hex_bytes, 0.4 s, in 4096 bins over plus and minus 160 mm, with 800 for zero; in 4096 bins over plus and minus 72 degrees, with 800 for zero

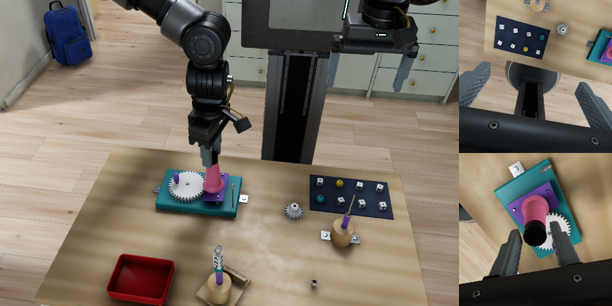R -43 628 640, 0 100 0, -40 0 -92, 37. L 248 414 616, 0 100 0, -99 0 12, 110. Base. Camera 1554, 0 70 72, 100 0 0

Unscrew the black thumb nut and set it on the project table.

7F78007F6802801D48A8F800800800800800800000800800800
